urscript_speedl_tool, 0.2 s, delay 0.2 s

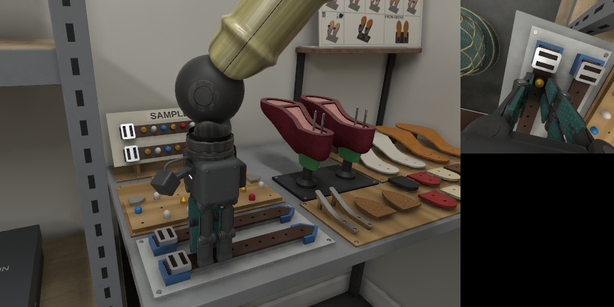R -24 299 413, 0 100 0, -42 0 91, 23. Camera 325, 1 35 94, 100 -2 0

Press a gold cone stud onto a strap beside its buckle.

speedl(in_tool([-0.003, 0.012, -0.077, 0.00, 0.00, 0.00]), a=5)
rq_move(202)
